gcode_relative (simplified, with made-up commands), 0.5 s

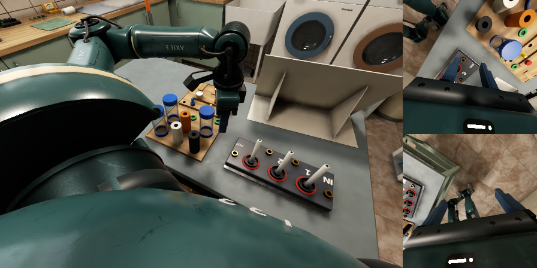R 327 -336 294, 1 -1 -100, -38 -92 1, 110. L 345 282 179, 0 1 -100, 66 75 0, 47. Base. Head 50 49. Camera 80 59 519, 42 50 -76, 76 -65 0

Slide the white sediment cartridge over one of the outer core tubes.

T2 G91 G1 X-51.0 Y101.1 Z-27.7 A0.0 B0.0 C19.0 S57.6
